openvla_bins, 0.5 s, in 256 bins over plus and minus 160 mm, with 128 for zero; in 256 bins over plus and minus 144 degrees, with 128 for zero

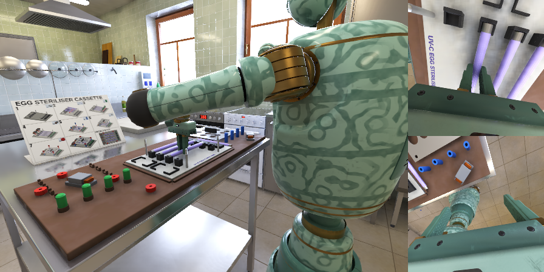R 306 -198 1024, 3 97 26, 73 -19 65, 110. L -85 58 815, 2 97 26, -79 -15 60, 15. Base. Camera 323, -3 -97 -26

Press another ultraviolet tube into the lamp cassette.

128 128 128 128 128 128 255 128 132 129 128 128 128 0 128 128 128
